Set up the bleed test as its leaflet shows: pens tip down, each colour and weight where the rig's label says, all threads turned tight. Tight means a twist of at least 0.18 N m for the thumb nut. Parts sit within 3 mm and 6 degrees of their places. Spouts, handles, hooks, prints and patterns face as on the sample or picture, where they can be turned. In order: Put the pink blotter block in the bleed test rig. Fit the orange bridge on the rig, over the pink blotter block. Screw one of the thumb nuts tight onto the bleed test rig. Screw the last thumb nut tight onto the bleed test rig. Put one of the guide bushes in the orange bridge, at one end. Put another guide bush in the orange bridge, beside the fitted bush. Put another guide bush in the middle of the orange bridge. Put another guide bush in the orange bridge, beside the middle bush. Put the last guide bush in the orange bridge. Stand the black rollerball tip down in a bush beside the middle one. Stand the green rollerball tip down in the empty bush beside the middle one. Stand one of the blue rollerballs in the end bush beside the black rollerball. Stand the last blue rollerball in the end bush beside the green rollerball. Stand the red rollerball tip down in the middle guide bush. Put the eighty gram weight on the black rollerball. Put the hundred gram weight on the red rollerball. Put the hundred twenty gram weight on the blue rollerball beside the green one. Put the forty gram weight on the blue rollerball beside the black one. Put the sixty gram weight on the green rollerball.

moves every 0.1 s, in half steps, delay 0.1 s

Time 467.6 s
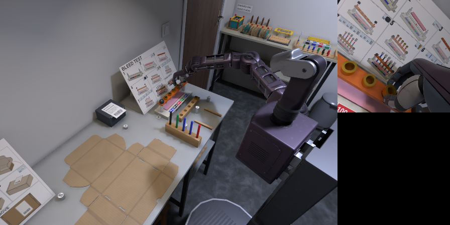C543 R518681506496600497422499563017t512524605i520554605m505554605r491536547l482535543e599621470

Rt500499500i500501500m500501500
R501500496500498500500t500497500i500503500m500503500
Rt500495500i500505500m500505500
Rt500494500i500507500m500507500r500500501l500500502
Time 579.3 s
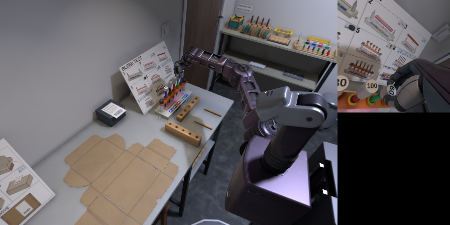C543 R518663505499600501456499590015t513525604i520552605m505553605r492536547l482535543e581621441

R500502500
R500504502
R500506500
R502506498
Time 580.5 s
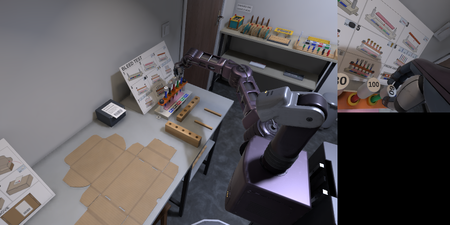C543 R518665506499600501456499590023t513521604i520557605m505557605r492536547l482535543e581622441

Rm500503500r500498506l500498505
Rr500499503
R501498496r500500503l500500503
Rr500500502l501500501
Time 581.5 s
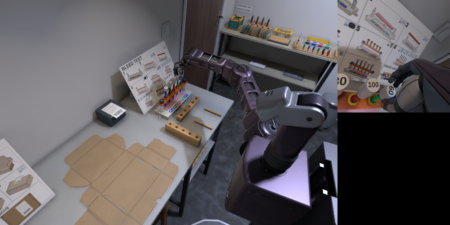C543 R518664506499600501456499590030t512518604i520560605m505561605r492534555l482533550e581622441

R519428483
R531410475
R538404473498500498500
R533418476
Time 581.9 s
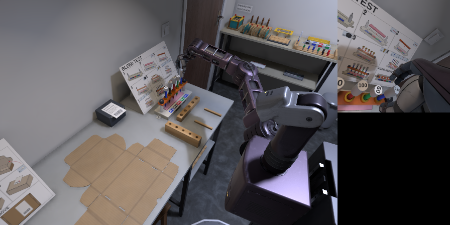C543 R522650503499600501456499590045t512511604i520568605m505568605r492534555l482533550e585618440

R524442482
R512468488
R505486495
hold
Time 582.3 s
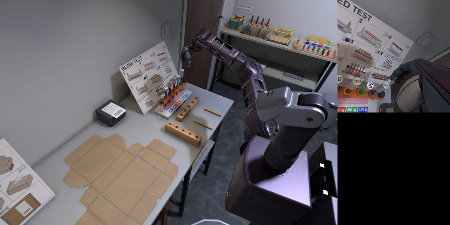C543 R526639500500600500456500590046t512510604i520568605m505569605r492534555l482533550e588616440

hold
hold
hold
hold
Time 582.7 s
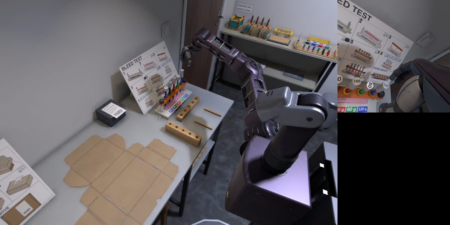C543 R526639500500600500456500590046t512510604i520568605m505569605r492534555l482533550e588616440

hold
hold
hold
hold
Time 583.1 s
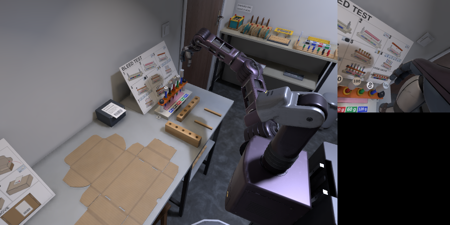C543 R526639500500600500456500590046t512510604i520568605m505569605r492534555l482533550e588616440

done
